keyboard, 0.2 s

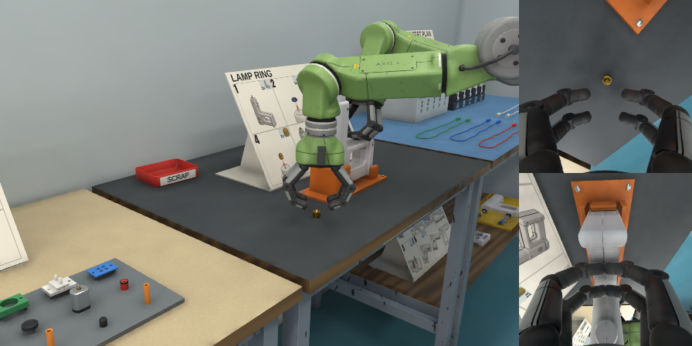R 227 287 1134, -25 93 -28, 74 0 -67, 0, tips 18 -6 129, 18 5 129, -18 6 131, -18 -6 130. L 118 366 900, 0 100 0, 100 0 -5, 39, tips 19 28 131, 18 -27 130, -18 -27 130, -18 27 130. Base. Camera 399, 0 31 95, 100 -1 0

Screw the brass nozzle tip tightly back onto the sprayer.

L> d1 f13 w6 x6 thumb 0 2 0 index 0 -3 0 middle 0 -3 0 ring 0 3 0
